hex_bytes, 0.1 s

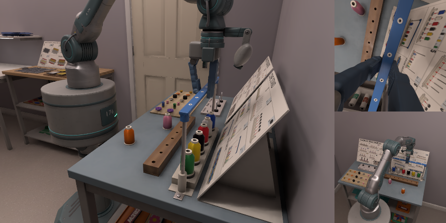R 124 178 605, 0 100 0, 92 0 -38, 20. Base. Camera 395, 0 37 93, 100 -1 0

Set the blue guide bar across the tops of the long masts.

80280183F800800800E75800800800
